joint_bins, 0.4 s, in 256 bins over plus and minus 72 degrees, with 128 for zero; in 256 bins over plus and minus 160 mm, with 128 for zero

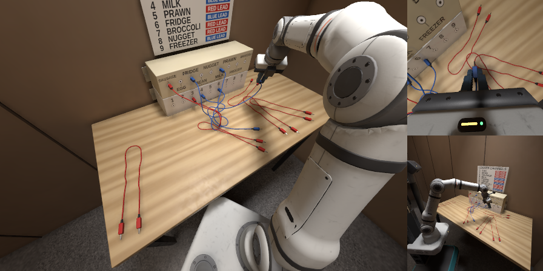R joints -19 18 85 1 54 -2, 642 203 156, 37 15 -92, 35 -94 -1, 11. Torso joints 286. Base. Head 26 52. Camera -8 183 491, 56 27 -78, 43 -90 0

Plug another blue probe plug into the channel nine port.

136 144 121 166 120 55 0 128 128 128 128 128 128
